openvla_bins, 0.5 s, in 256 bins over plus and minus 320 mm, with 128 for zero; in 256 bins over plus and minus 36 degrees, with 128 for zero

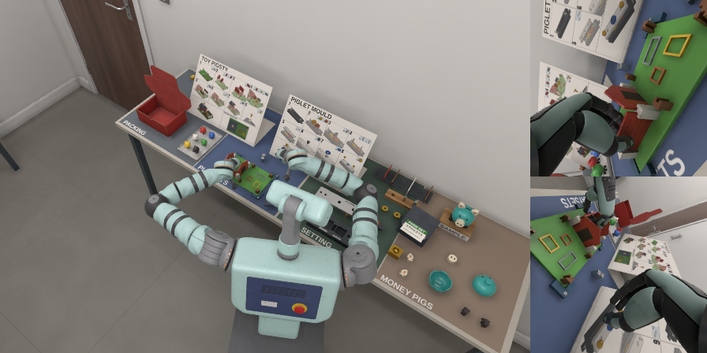R 86 -67 1677, 22 27 94, -70 -62 34, 14, tips 13 26 105, 17 53 105, 3 53 106. L -153 -35 1747, -32 27 91, -60 69 -41, 13, tips 12 -26 105, 19 -51 105, 3 -53 106. Base. Camera 1420, 2 -60 -80

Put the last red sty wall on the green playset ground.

135 134 124 128 127 126 44 128 128 128 128 128 128 128 128 128 128 122 121 128 128 128 41 128 128 128 127 128 128 128 128 128 128 128 128
